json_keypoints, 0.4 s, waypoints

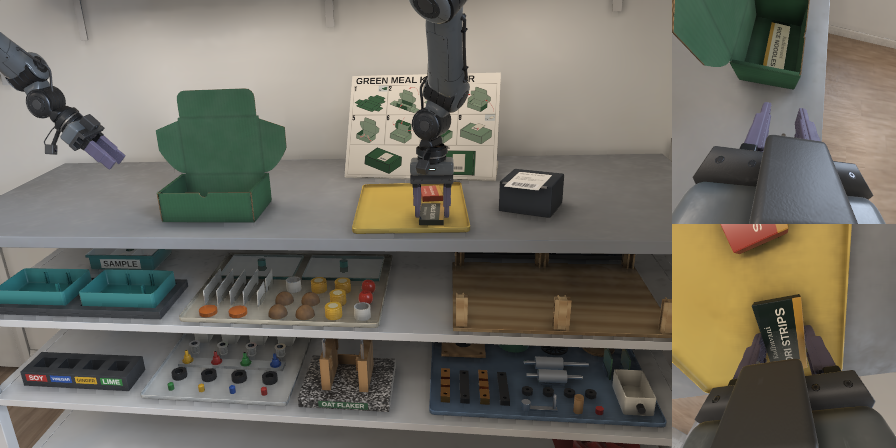R 234 -476 19, 0 0 -100, -5 -100 0, 55. L 275 297 154, -3 -71 -71, -100 5 0, 37. Base. Camera -1137 -449 534, 92 13 -36, 12 -99 -6
{"right": {"points": [234.3, -476.0, 139.5, 236.0, -438.3, 19.5, 232.4, -513.2, 19.4]}, "left": {"points": [279.3, 381.7, 238.6, 247.1, 298.3, 153.7, 303.9, 295.5, 153.9]}, "base": [0.0, 0.0, 0.000]}

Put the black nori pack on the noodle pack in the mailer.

{"right": {"points": [234.6, -475.8, 148.5, 234.9, -441.2, 28.5, 234.0, -510.1, 28.4]}, "left": {"points": [279.3, 381.7, 238.5, 247.1, 298.2, 153.6, 303.8, 295.5, 153.8]}}
